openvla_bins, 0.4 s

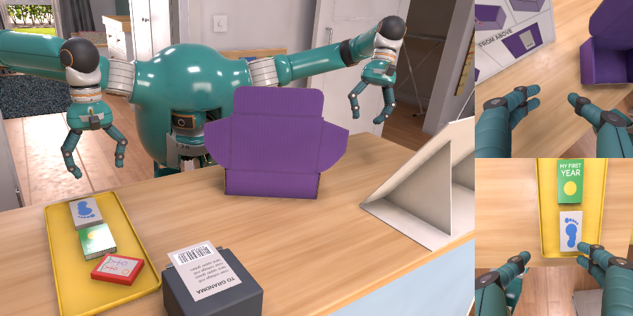R -309 17 789, 1 93 37, -85 20 -48, 72, tips 0 -45 146, 12 44 147, -12 44 147. L 355 -115 970, -23 97 10, -97 -23 2, 42, tips 0 30 146, 12 -29 146, -12 -29 146. Base. Camera 1269, 3 -91 -42

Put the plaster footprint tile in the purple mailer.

128 128 128 128 128 128 145 128 128 128 128 128 128 128 128 128 128 128 128 128 128 128 85 128 128 128 128 128 128 128 128 128 141 97 136
